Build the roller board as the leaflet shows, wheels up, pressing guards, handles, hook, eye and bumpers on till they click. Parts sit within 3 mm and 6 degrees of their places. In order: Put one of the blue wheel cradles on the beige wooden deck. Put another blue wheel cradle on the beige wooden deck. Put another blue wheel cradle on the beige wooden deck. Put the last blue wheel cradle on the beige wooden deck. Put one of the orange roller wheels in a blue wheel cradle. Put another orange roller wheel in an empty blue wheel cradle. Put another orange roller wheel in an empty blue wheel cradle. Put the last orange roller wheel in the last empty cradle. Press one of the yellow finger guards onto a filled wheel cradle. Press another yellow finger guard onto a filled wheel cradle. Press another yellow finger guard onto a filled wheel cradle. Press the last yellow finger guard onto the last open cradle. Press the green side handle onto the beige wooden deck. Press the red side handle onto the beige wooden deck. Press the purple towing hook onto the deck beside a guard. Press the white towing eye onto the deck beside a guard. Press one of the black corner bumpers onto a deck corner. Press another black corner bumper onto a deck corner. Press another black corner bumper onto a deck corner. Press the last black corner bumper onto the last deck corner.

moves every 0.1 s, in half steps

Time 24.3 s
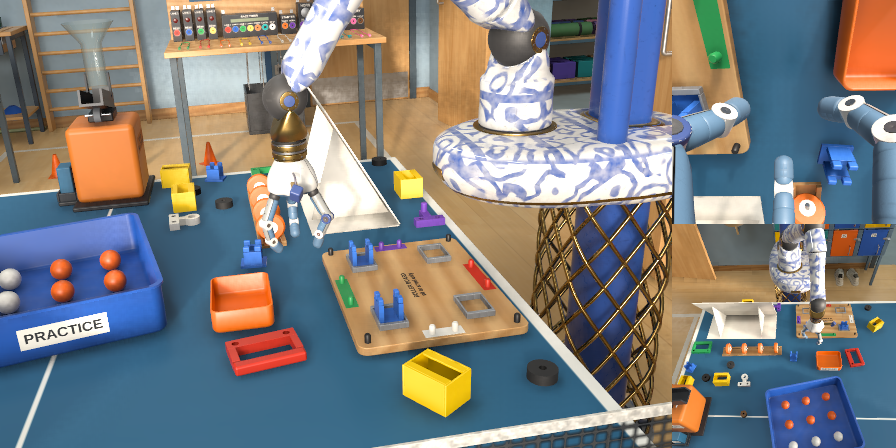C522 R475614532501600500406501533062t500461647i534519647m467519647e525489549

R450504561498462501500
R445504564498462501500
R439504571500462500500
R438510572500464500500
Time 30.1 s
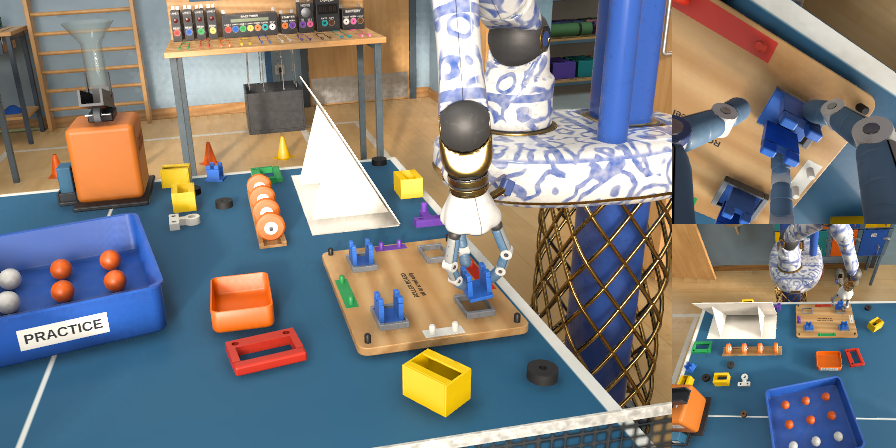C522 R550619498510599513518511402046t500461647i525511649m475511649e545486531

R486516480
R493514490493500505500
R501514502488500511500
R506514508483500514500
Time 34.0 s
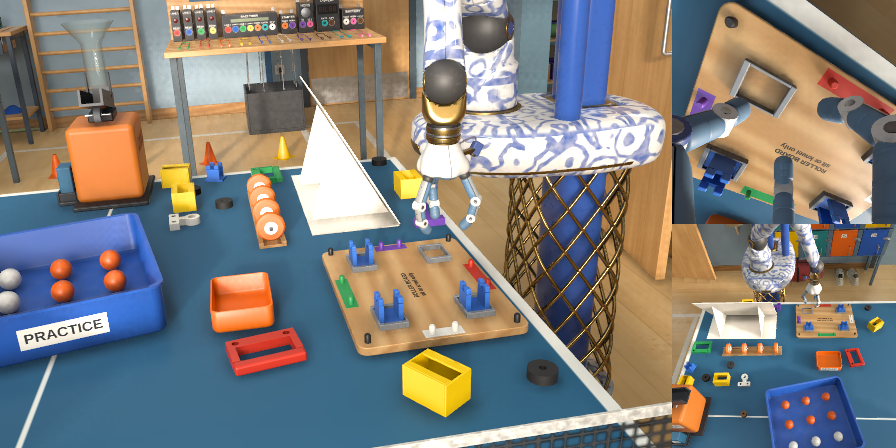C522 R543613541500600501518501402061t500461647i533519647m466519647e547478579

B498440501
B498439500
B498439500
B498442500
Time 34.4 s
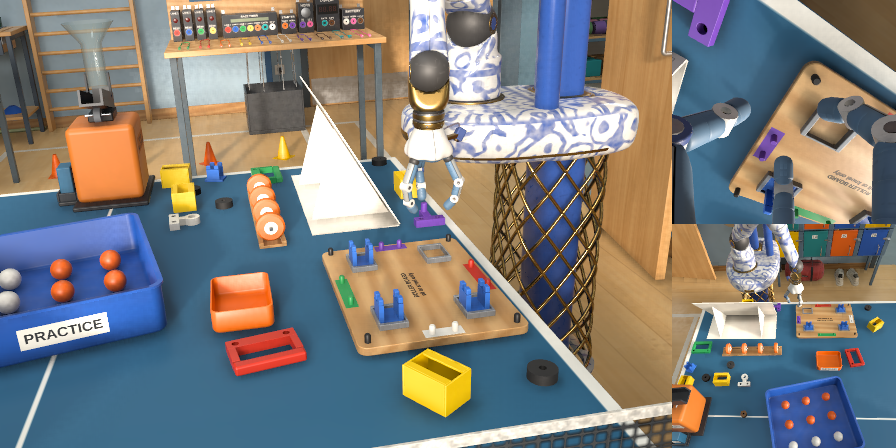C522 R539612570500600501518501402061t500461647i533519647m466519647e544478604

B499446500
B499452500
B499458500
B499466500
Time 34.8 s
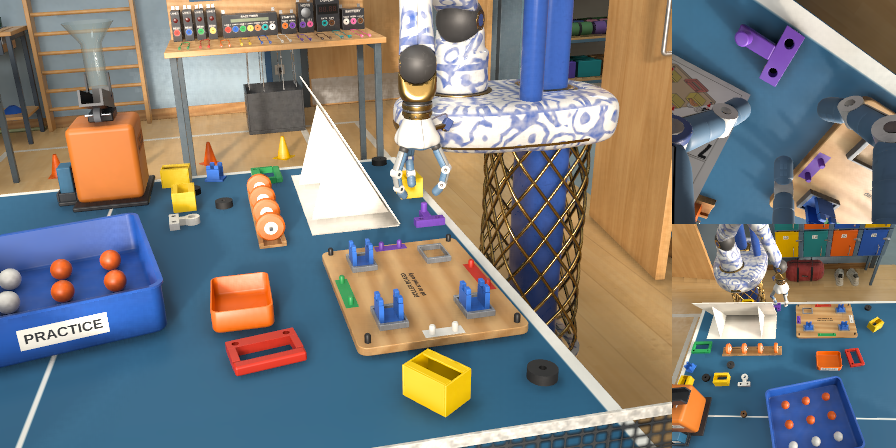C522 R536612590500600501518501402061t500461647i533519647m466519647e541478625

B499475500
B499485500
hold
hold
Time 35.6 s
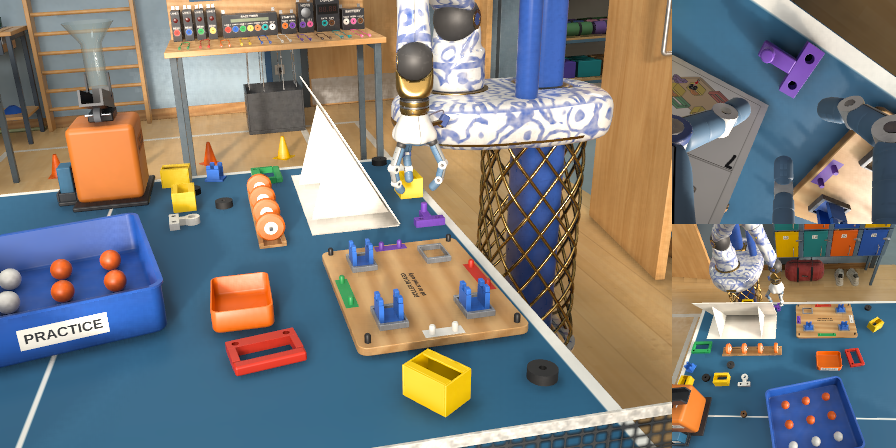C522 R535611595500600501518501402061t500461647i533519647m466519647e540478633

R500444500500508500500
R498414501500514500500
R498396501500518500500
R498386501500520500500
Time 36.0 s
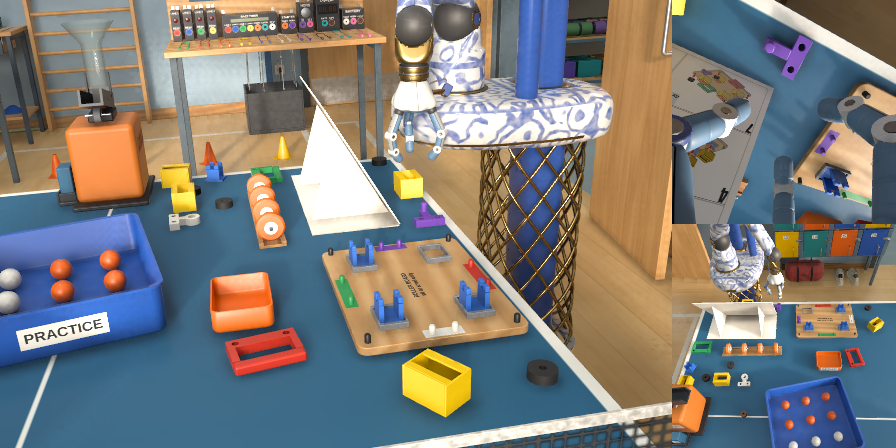C522 R535595595499600501509501400061t500461647i533519647m466519647e544468644

R498386501500520500500
R494388502500522500500
R486390505502524499500
R464402515502526499500
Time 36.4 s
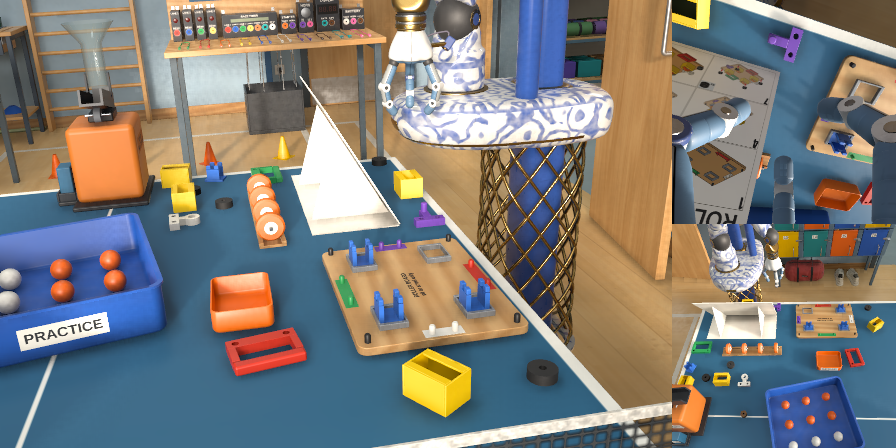C522 R533569596500600500491500400061t500461647i533519647m466519647e553460658

R439418527502526499500
R417450538500526500500
R404478544500528500500
R397498548501528502500
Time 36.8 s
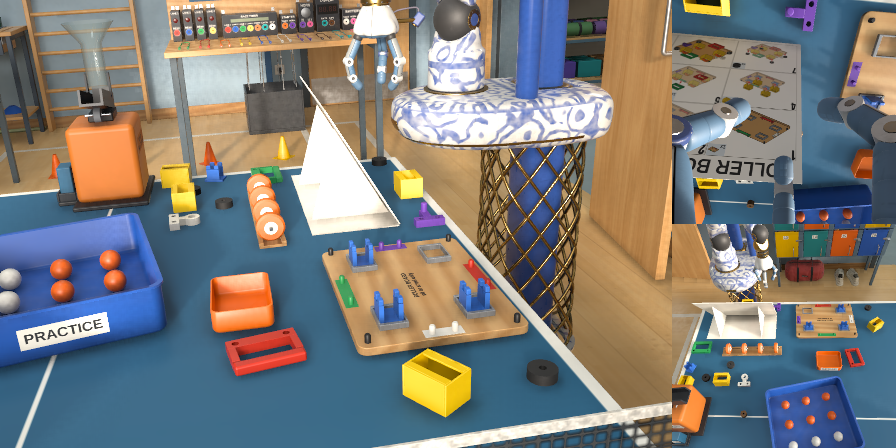C522 R515559604500600500471500404061t500461647i533519647m466519647e553458665

R398508553503528501500
R403510557501530502500
R406510562500530500500
R410510566500530500500
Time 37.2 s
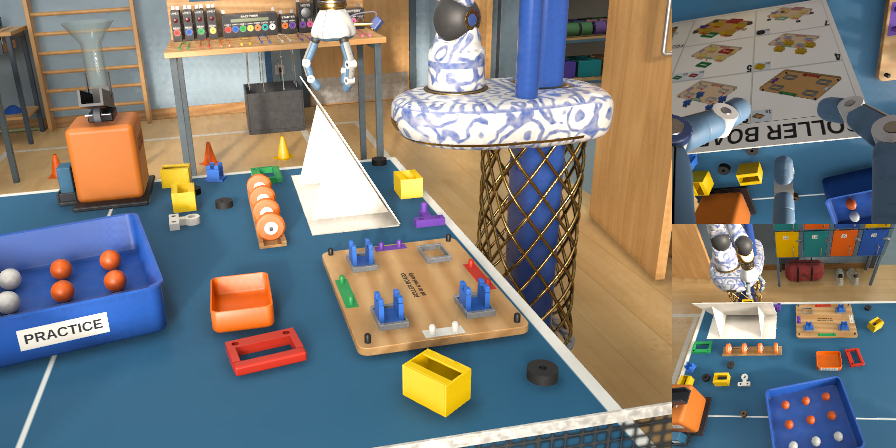C522 R494562616501600500451501413061t500461647i533519647m466519647e546460665

R412510570501530502500
R413510571499530503500
R415510575499530503500
R417510576501530502500
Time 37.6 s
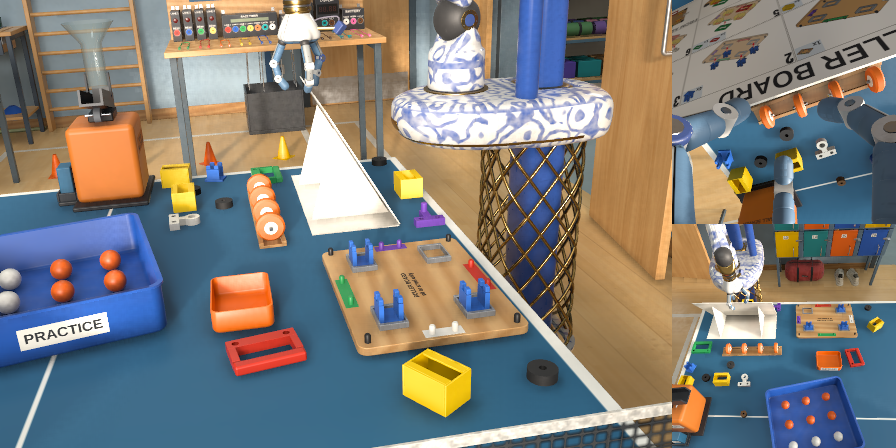C522 R475564631500600500433500426061t500461647i533519647m466519647e538462667

R417510576501532502500
R419510577501532502500
R420510579501530502500
R420510579501530502500
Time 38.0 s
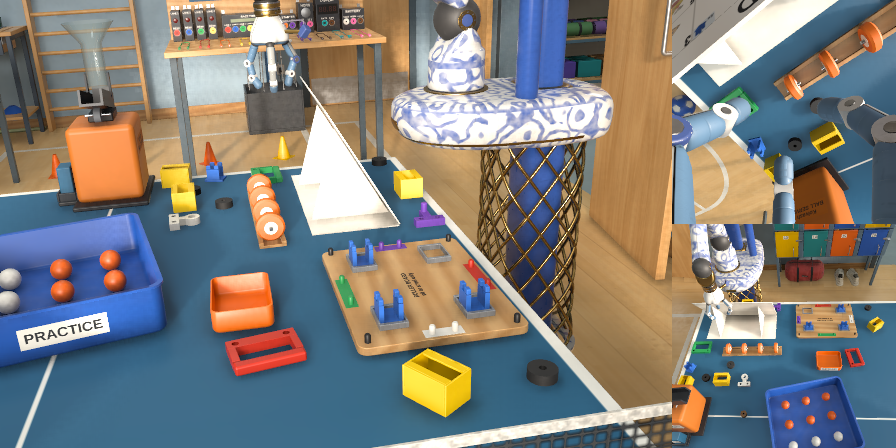C522 R457566648500600500418501443061t500461647i533519647m466519647e528466669

R422510580500530500500
R420510581498530501500
R423510582499528503500
R423510582501528502500
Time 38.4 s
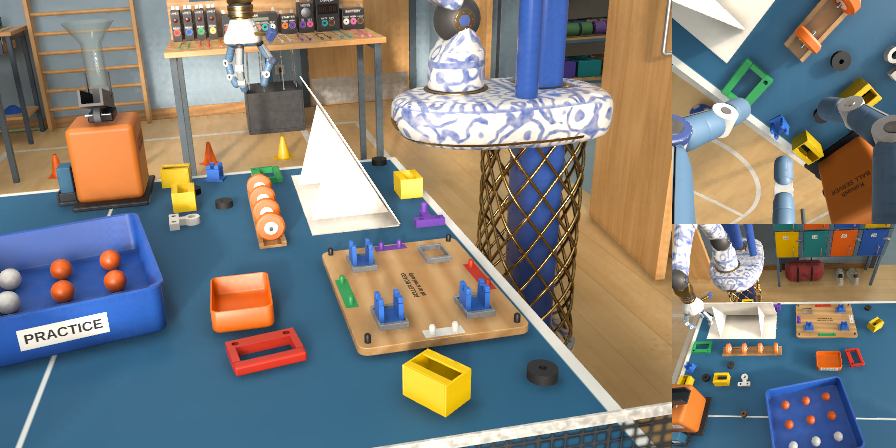C522 R442568663501600500408500460061t500461647i533519647m466519647e516474673

R422510580501528502500
R422512580501528502500
R422518580501528502500
R428534576501526502500
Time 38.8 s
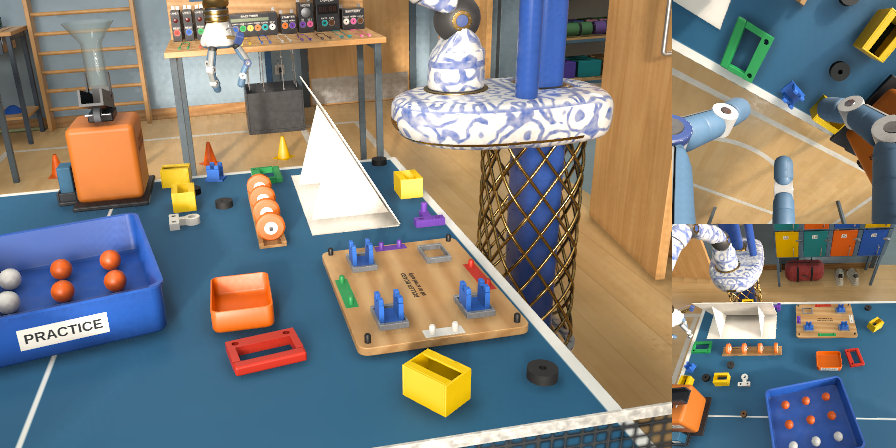C522 R423572682501600500402501483061t500461647i533519647m466519647e503487678

R434554567499524503500
R450578551499524503500
R468598531501524502500
R483608514501522502500
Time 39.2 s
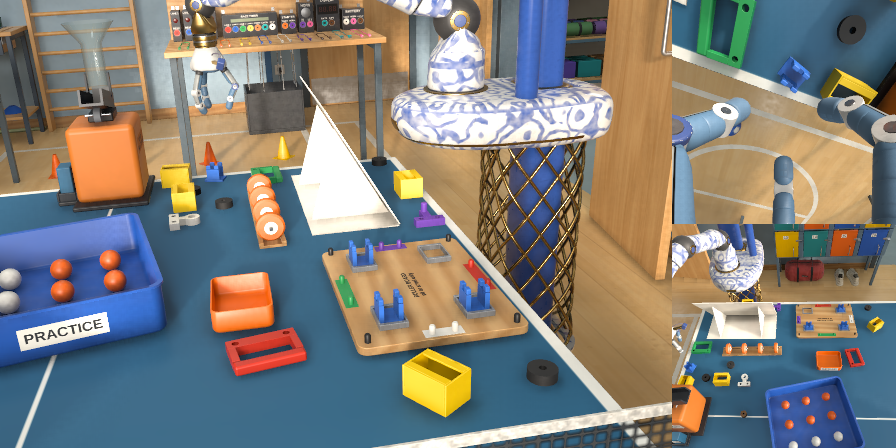C522 R414589691501600500400501500061t500461647i533519647m466519647e492504684

R495612503499520503500
R500614500499518503500
R502608499501516502500
R499590498501510502500
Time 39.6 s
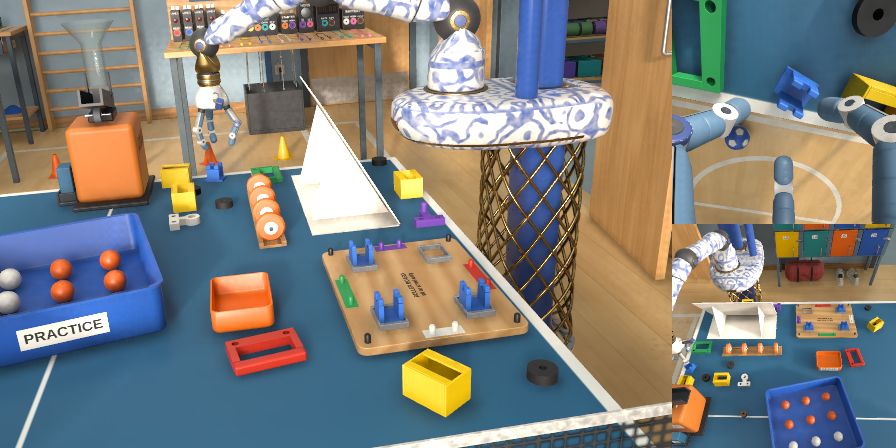C522 R414610692501600500401501512061t500461647i533519647m466519647e488516684

R499564498501506502500
R502534499
hold
hold
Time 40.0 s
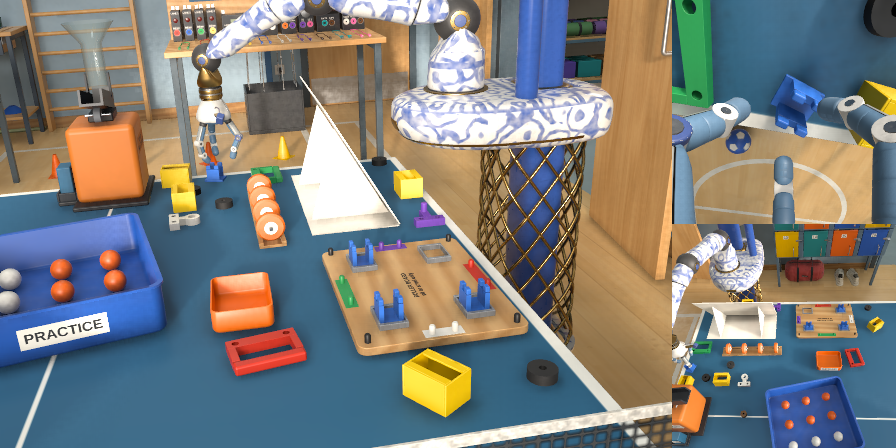C522 R414619692500600500401500515061t500461647i533519647m466519647e486521684

hold
hold
hold
R497506492498498501500
R494516485
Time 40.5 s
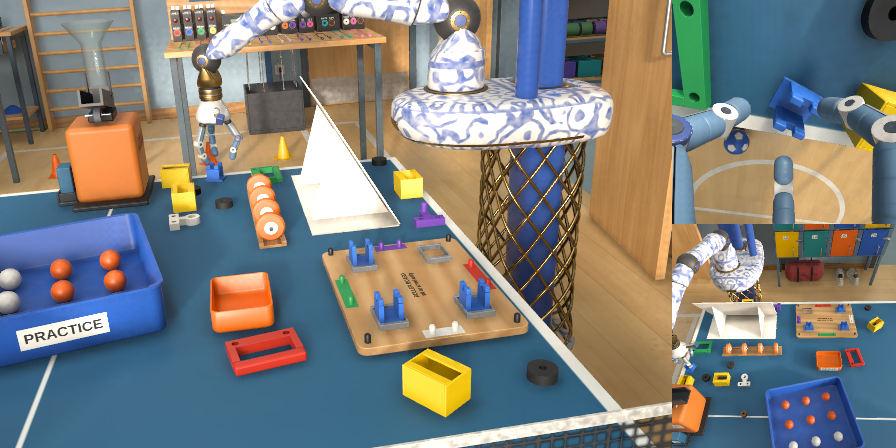C522 R413620691500600500401500514061t500461647i533519647m466519647e486522683

R495524486
R498528494
R500526500
R501524502
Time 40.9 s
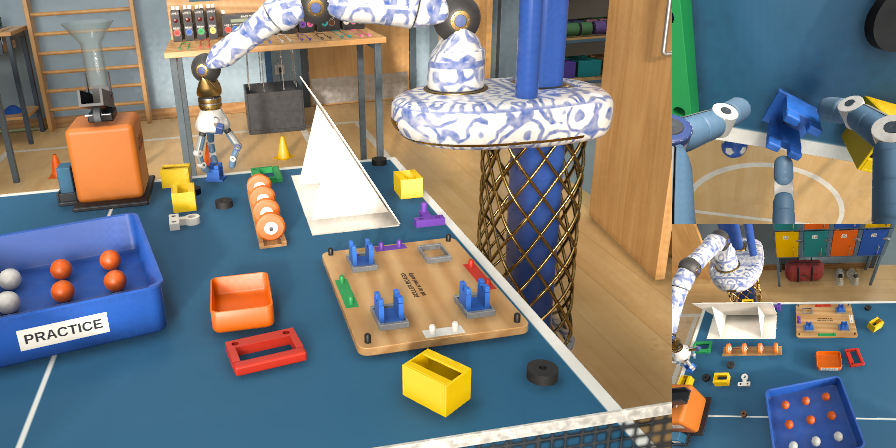C522 R413626689500600500401500514061t500461647i533519647m466519647e486526683

R500518500
R500514500
hold
hold
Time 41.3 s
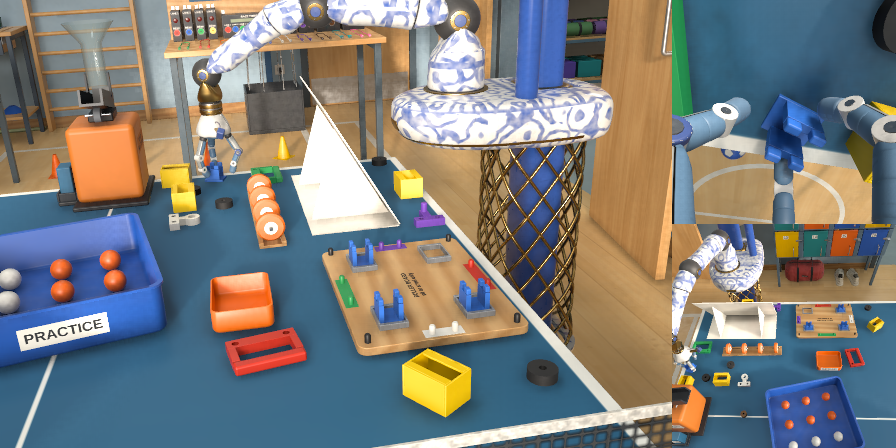C522 R413628689500600500401500514061t500461647i533519647m466519647e485529683

hold
Ri491495501m510495501
hold
Ri490494500m510494500
Ri490495499m509495499
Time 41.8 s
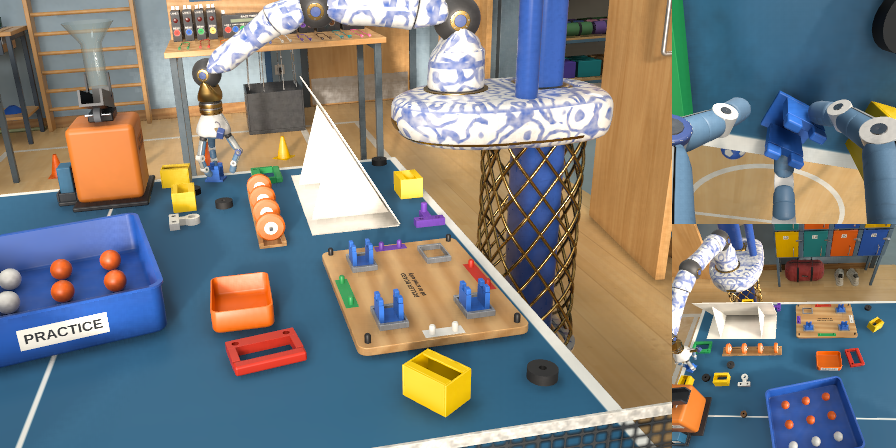C522 R413628689500600500401500514051t500461647i527515648m474515648e485528683

Ri488494498m513493497
Rm513495497
Ri489497497m512497497
Rm511499497
Ri488499497
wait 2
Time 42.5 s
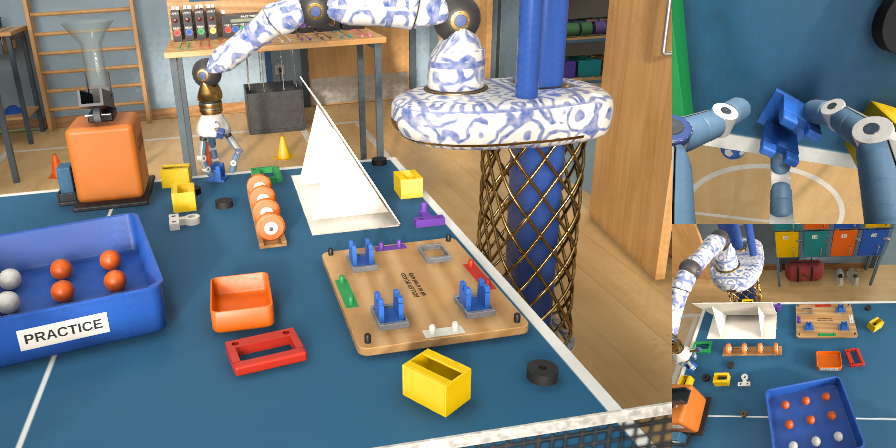C522 R413628689500600500401500514046t500461647i525511649m475511649e485528683

R502474499500496500500
R503444493500494500500
R509422474500488500500
R521418452500484500500
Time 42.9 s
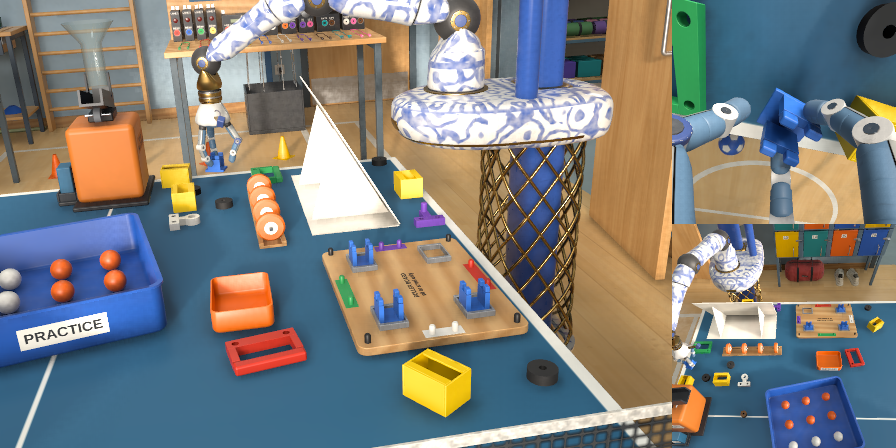C522 R414619687499600500400499509046t500461647i525511649m475511649e487520682

R531434428498480501500e526420456
R538458411497478499500
R542478401499476498500
R542490399498476501500
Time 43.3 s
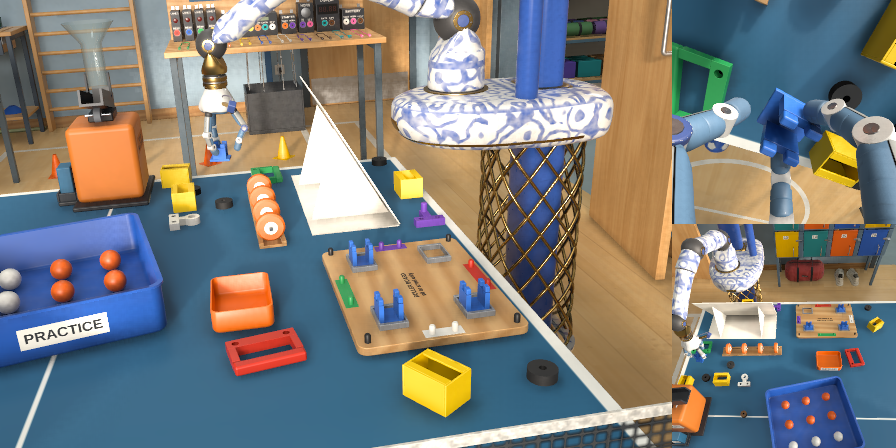C522 R421608669499600498400499493046t500461647i525512649m475511649e493505672

R542496399498474501500
R542496399498474501500
R543496400498474501500
R545496399498472501500
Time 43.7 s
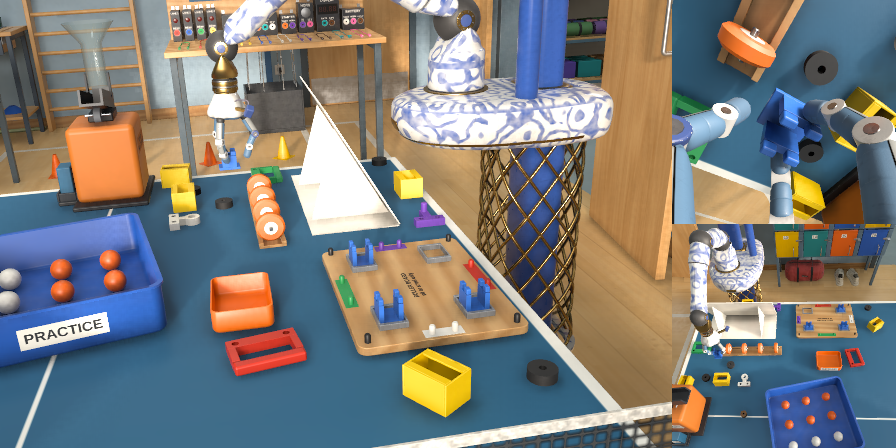C522 R430608650498600497403497477046t500461647i525512649m475511649e498498662

R542494399498470501500
R542494399498470501500
R542496399498468501500
R542496399499468503500
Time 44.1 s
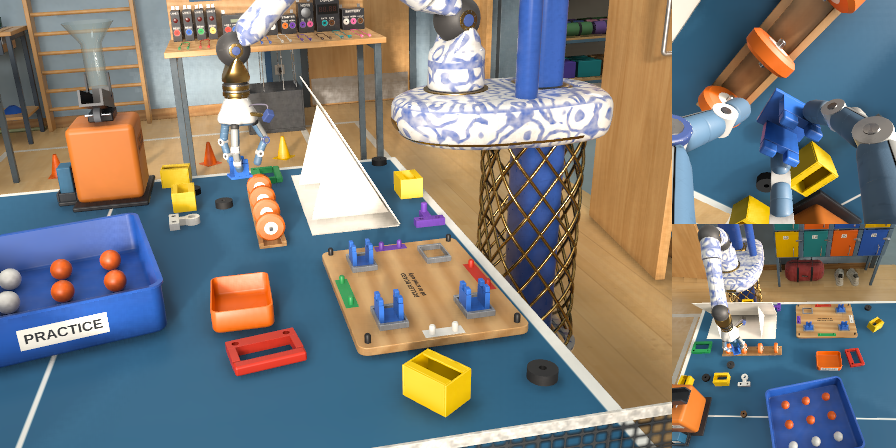C522 R440607626497600496412495453046t500461647i525512649m475511649e503496653

R542496399498468504500
R545496399498468504500
R546496401499468503500
R550496403499468503500
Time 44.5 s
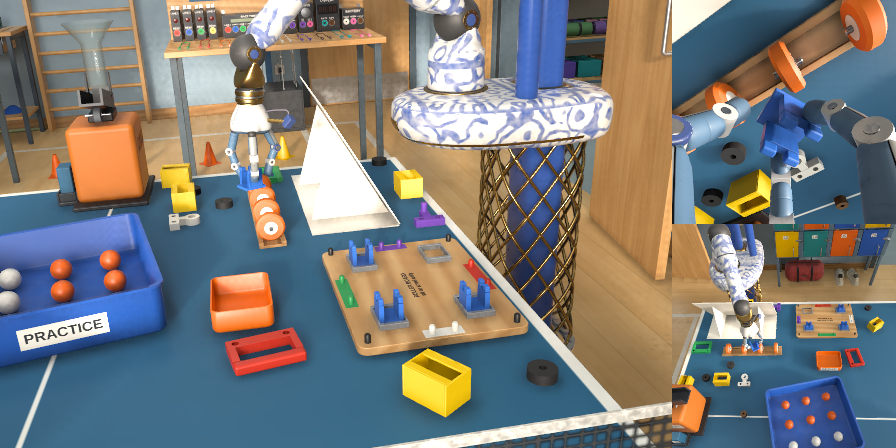C522 R450606604495600495425493434046t500461647i525512649m475511649e508495644

R553496403498468504500
R555496407498468504500
R560496411499468503500
R566496412499470503500
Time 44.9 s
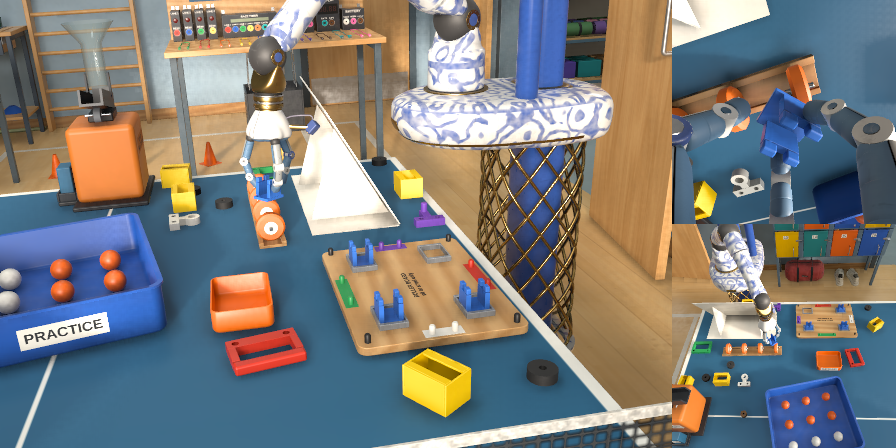C522 R462605584494600493444491418046t500461647i525512649m475511649e514496636

R571494415499470506500
R574494420499468506500
R580496426501468504500
R586496431499470503500
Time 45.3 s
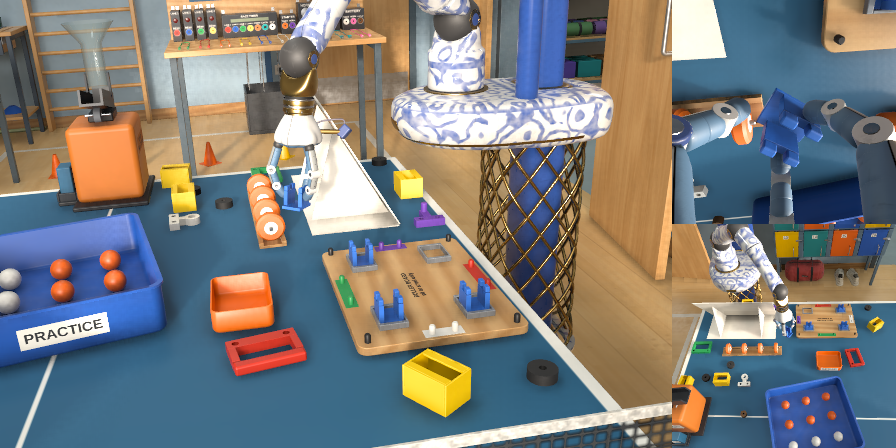C522 R476604569493599491462489408046t500461647i525512649m475511649e522496628

R590496441499472503500
R594494450501472504500
R601496460501472504500
R605496469499474503500
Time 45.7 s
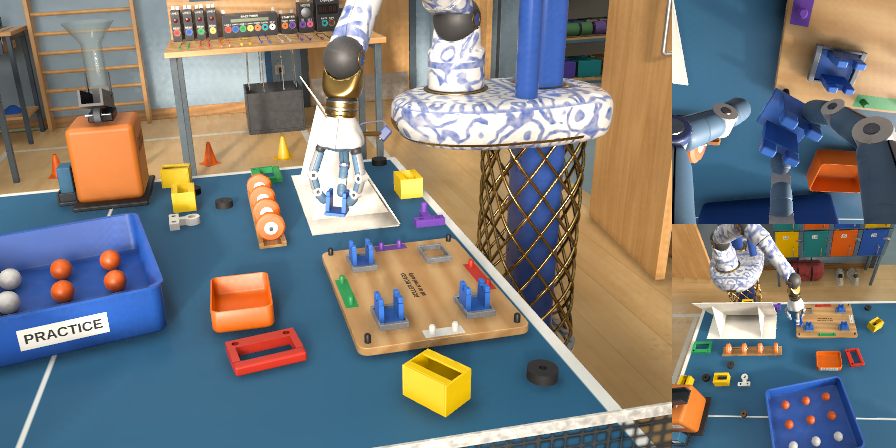C522 R496604557492599490483489402046t500461647i525512649m475511649e532493622

R608496477499474503500
R607496480501476504500
R609502482502478503500
R606510481501480502500
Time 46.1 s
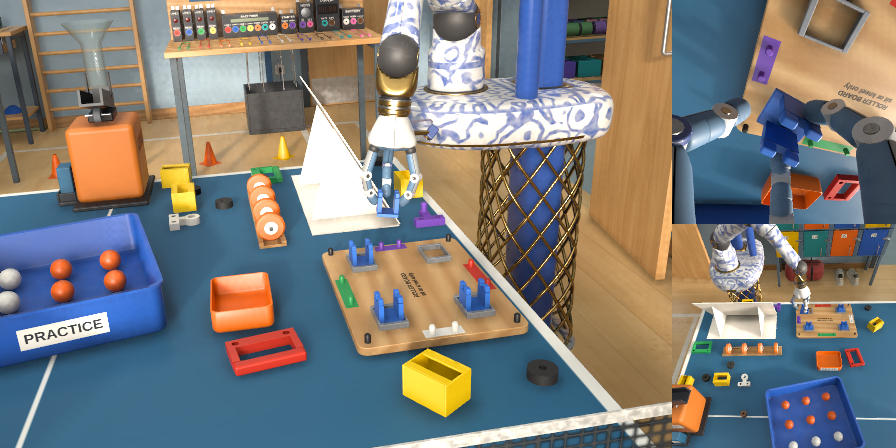C522 R523604552491599489503489401046t500461647i525512649m475511649e543489620

R594534485501480502500
R580556486501482502500
R551562489501488502500
R524554496498494501500
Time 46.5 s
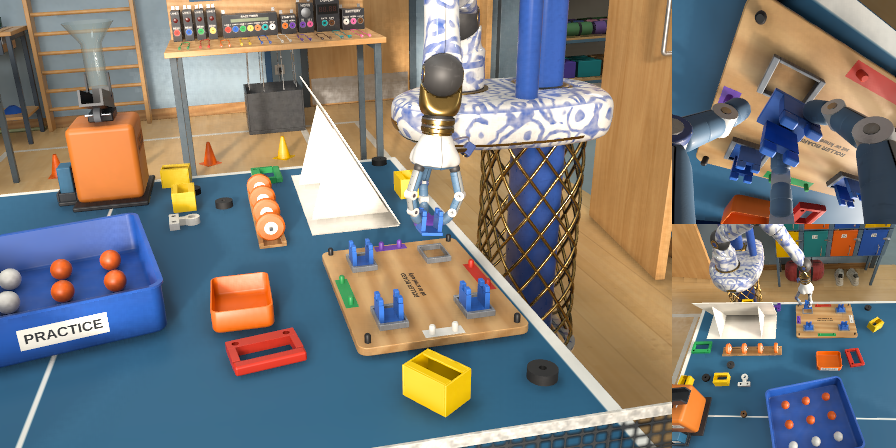C522 R539612549490599488515490402046t500461647i525512649m475511649e551494614

R506530501
R501510502
R500500500500500500500
hold
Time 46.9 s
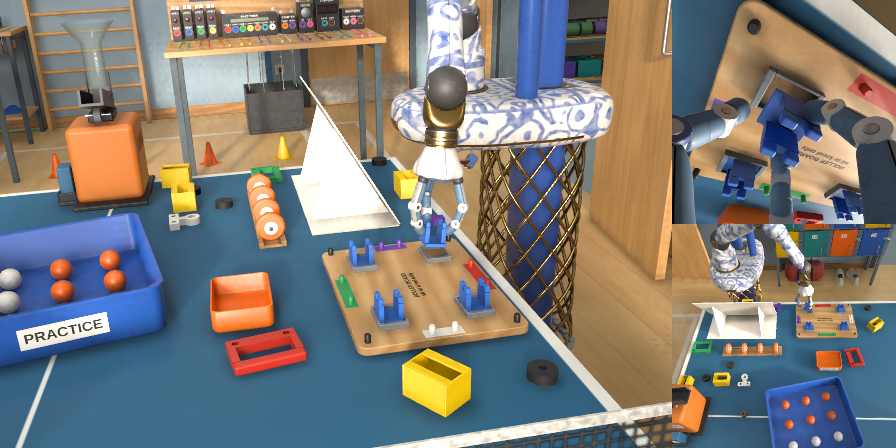C522 R540618549490599488517489402046t500461647i525512649m475511649e552496612

hold
R498508497500496500500
R498516494500492500500
R505518504
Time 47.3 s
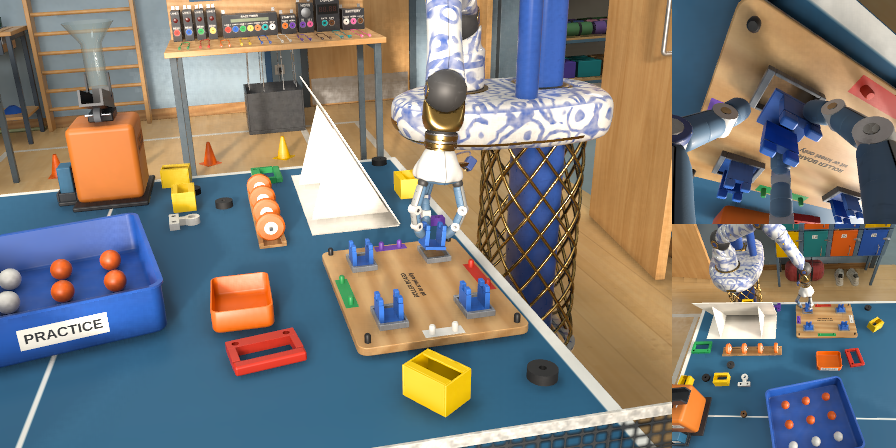C522 R540620548490599488520490402046t500461647i525512649m475511649e551498611

R510514515502498499500
R507512510507500495500
R499512498510500490500
R493516493514500485500
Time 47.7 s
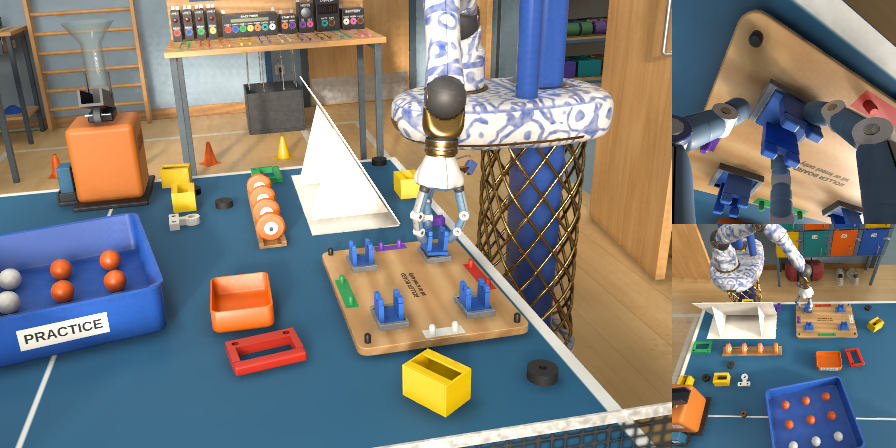C522 R541622549494599492520493402047t500461647i525512649m475511649e549500610

R492516491516500484500
R494508495510500490500
hold
R500500500
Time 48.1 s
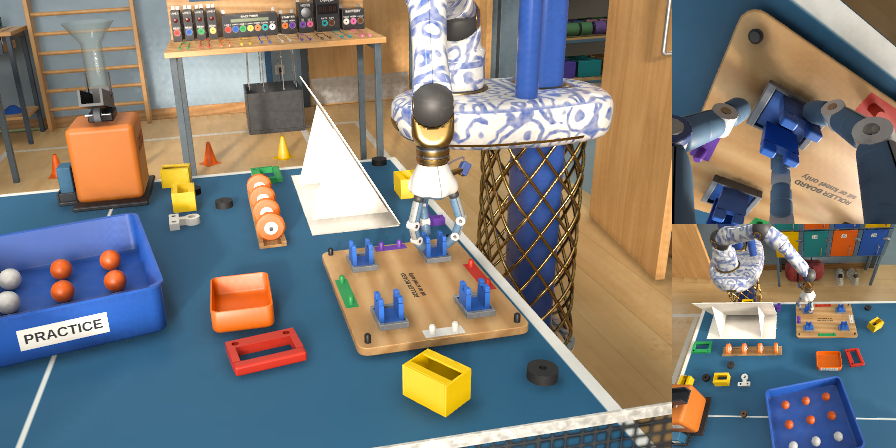C522 R540624549501600500520499402046t500461647i525512649m475511648e544506609

hold
Ri491499498m509499498
Ri497500499m503500499
R500502500502500499500t500499500i501500500m499500500
Rt500498500i501501500m499501500
R500500500500500500500t500497500i501501500m499502500
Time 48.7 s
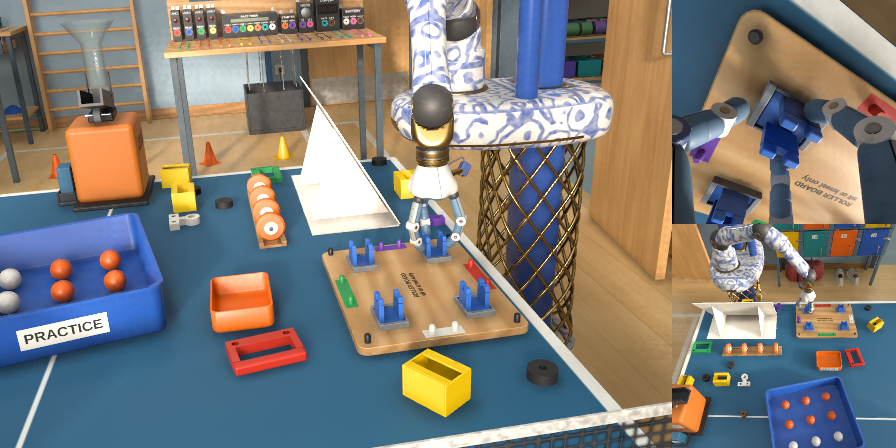C522 R540625549501600500520500402050t500460647i527512649m473511649e544507609

Rt500497500i502502500m498502500
R500494500t500495500i505504499m495504499
R500472500i508507499m492507499
R493448505500504500500t500498500i506506499m494506499
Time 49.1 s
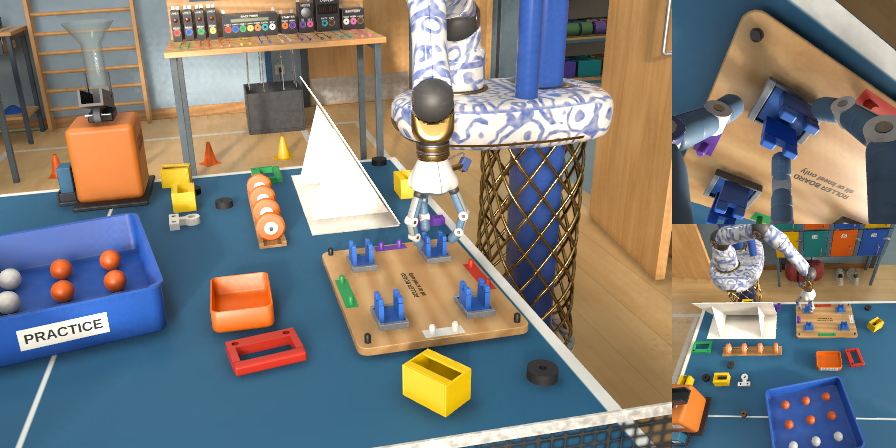C522 R540621548501600500520499402063t500455647i532517648m467516648e544505610

R464442518500518500500t500501500i503504499m497504499
R431448530500536500500t500503500
R411466539502548499500t500504500i500500499m500501499e476470529
R403480542502556499500t500505500
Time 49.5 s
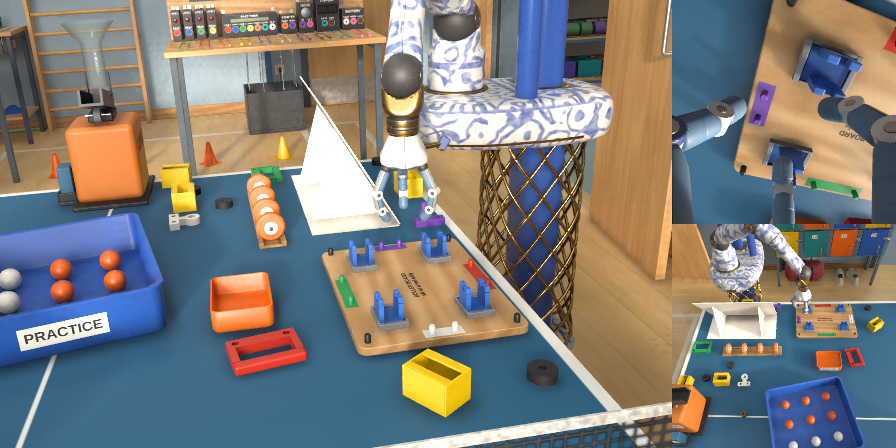C522 R525611555501600500492500400063t500459647i534519647m466519647e540497616

R401488543501562502500
R398490546501564502500
R398492546501568502500
R400492544500570500500
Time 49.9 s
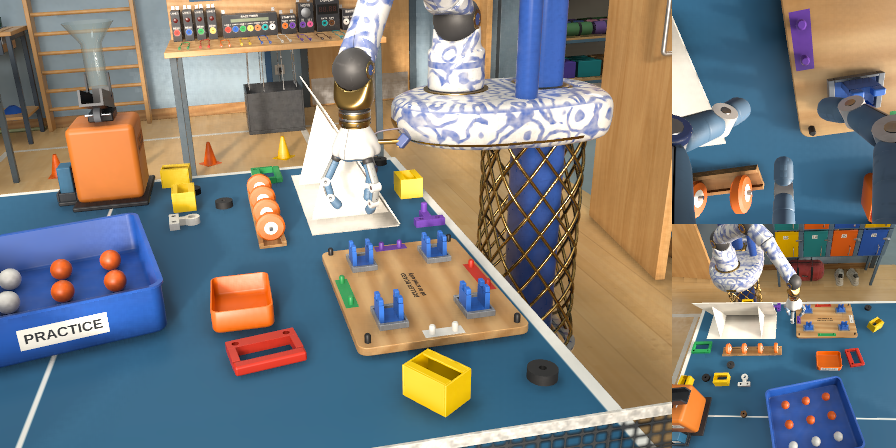C522 R503609564501600500445500416062t500461647i534519647m466519646e533495620

R401492546500568500500
R399492547501566502500
R398492546501564502500
R400492544501560502500
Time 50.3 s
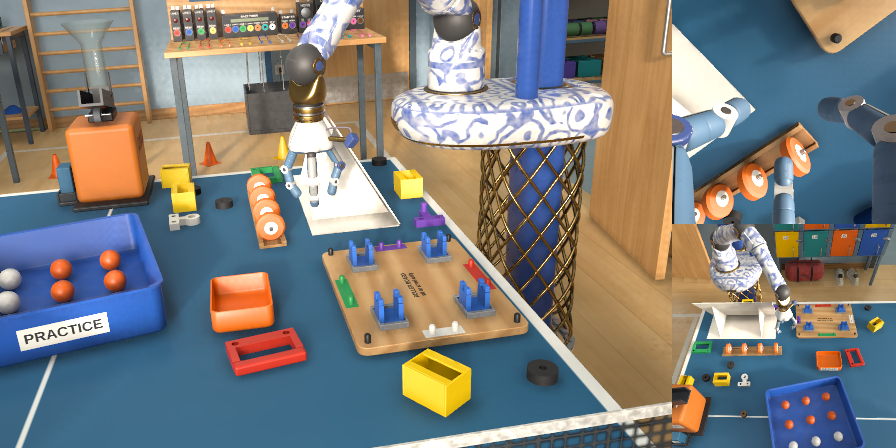C522 R481608573501600500412500452062t500461647i534519647m466519646e526497624

R400494544501554502500
R404500541500546500500
R422510534500532500500
R446518524499516503500
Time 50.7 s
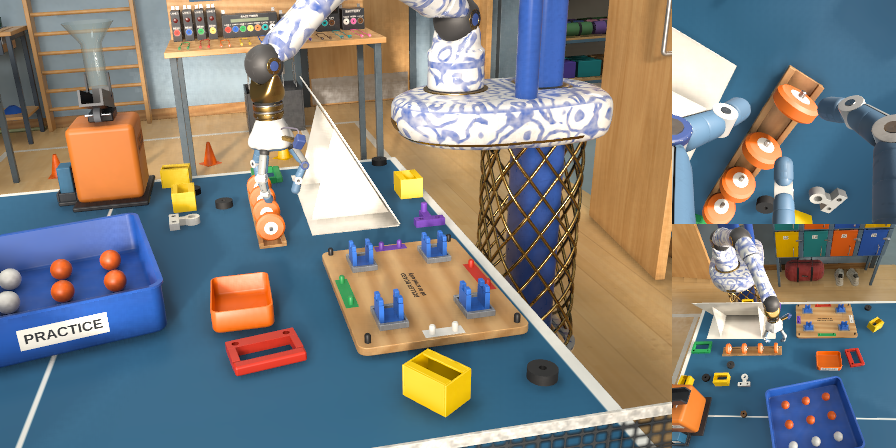C522 R463609581501600500402501479062t500461647i534519647m466519646e517504626

R473512514
hold
R500500500500500500500
hold
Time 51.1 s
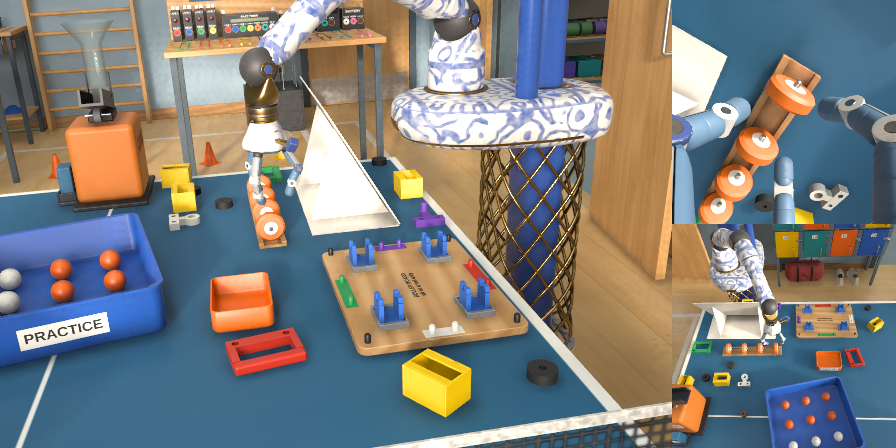C522 R461610582500600500402500481062t500461647i534519647m466519646e515506627

hold
R504508495t500503500i497499500m502499500
R506516491t500505500i495498500m504498500
R508520490t500505500m504498500
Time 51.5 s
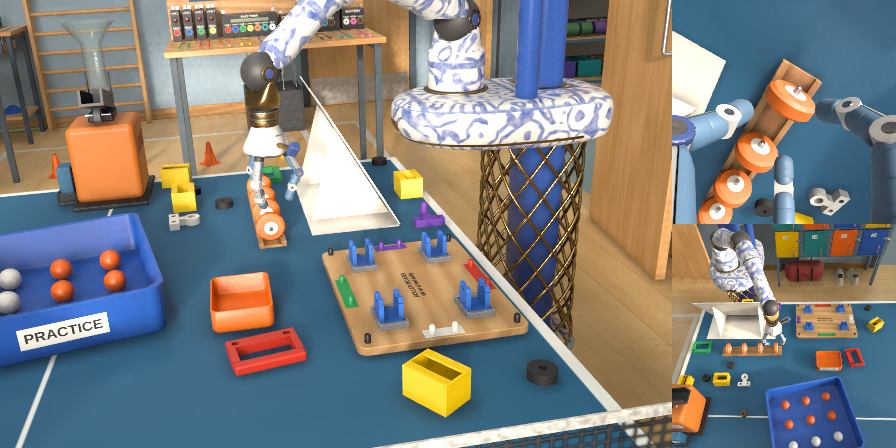C522 R461612581500600500402500481055t500465647i531518647m468518646e515507626

R506520491t500505500i496497500m504498500
R504520495t500504500i496497500m504498500
R501522497t500501500i500499500m501500500
R500526500t500507498i492495497m508495498
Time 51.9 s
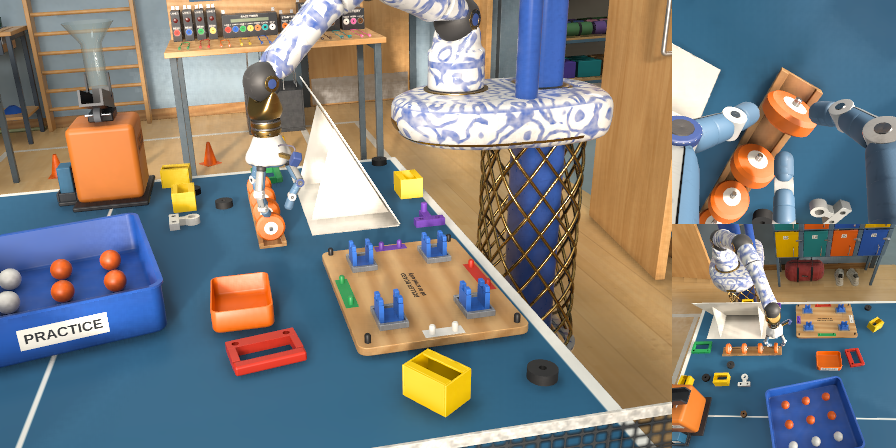C522 R462616580500600500402500481047t500469647i527515647m472516646e515510625

R501530502t500501500i499500500m501499500
R500526500t500504499i495498499m505497499
R500520500t500498501i502502501m499501501
Ri502501501
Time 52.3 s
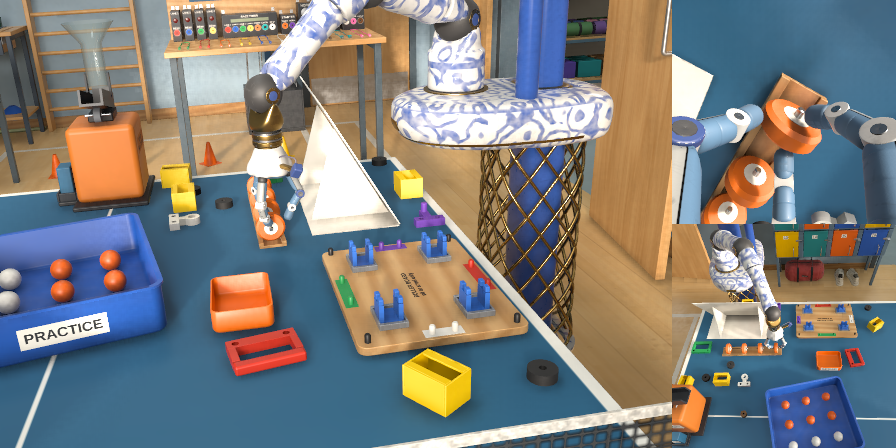C522 R462622580500600500402500481041t500472646i524514646m475514646e514514624

R500502500
hold
Rt500499500
Ri491495500m509495500
Ri493496502m507496502
Ri493496502m507496502
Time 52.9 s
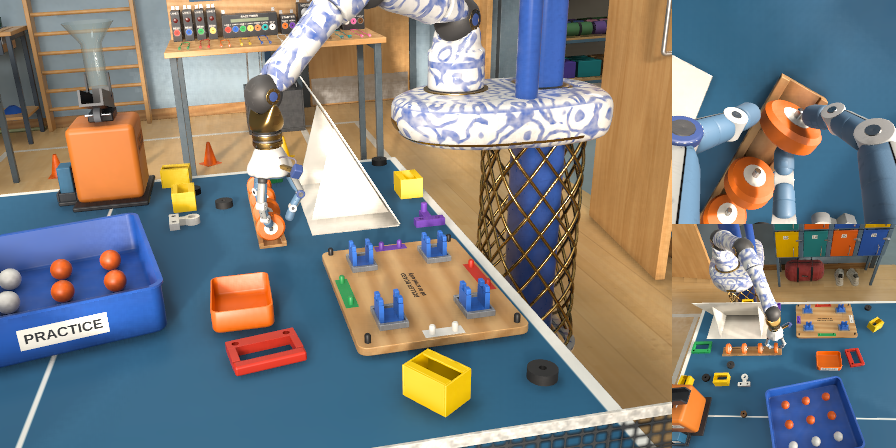C522 R462622580500600500402500481036t500470647i521512647m480512647e514514624

Ri492495500m508495500
Ri491495498m509495498
Ri492496498m508496498
Ri488495496m512495496
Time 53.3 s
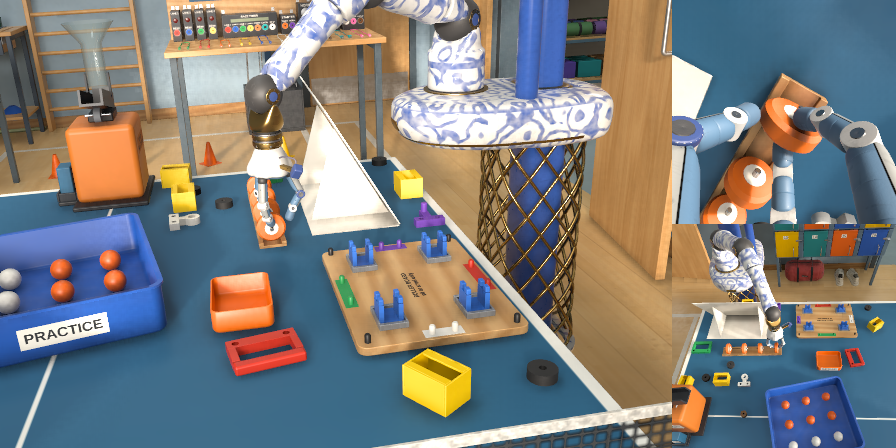C522 R462622580500600500402500481028t500470647i516508648m484508648e514514624

hold
hold
Ri489498496m512498496
hold
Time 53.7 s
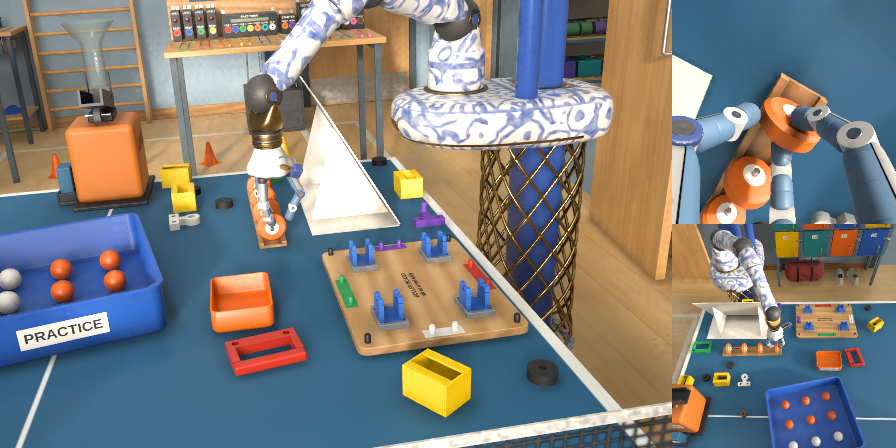C522 R462622580500600500402500481026t500470647i516506649m484506649e514514624

hold
R503470501500498500500
R511438498500490500500
R540426485500472500500
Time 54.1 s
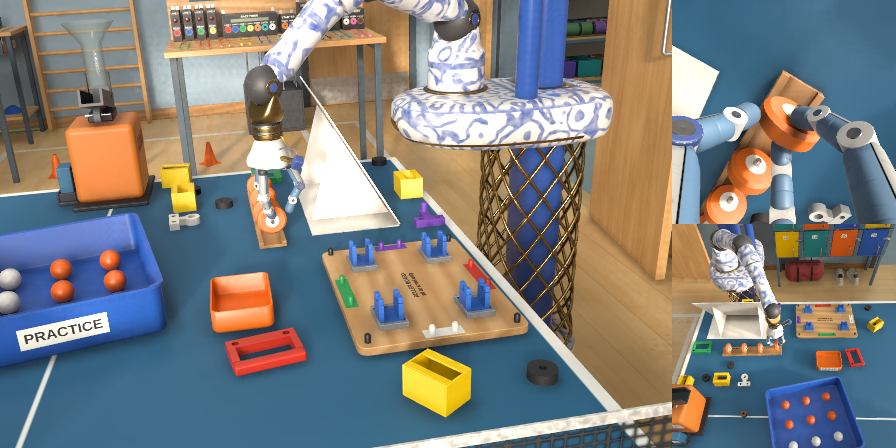C522 R463616580500600500403500478026t500470647i516506649m484506649e515509625

R573432469502454499500
R600452458502442499500
R612474455500434500500
R617488454500428500500
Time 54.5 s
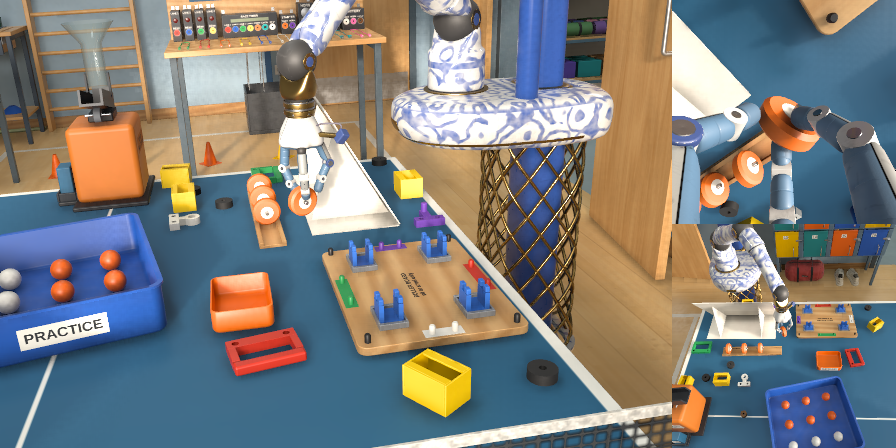C522 R482605572500600500419499441026t500470647i516506649m485506649e525497624

R617492454502426499500
R617492454502424499500
R615492453501424497500
R615492453501426497500
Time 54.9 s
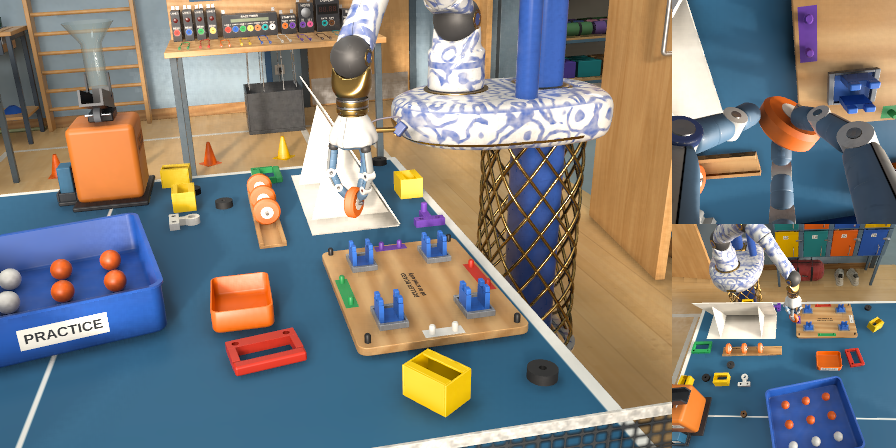C522 R504604564499600500457500410026t500470647i516506649m485506649e534492622

R615494453501430497500
R617496454499438498500
R613500457499446498500
R590510465500464500500
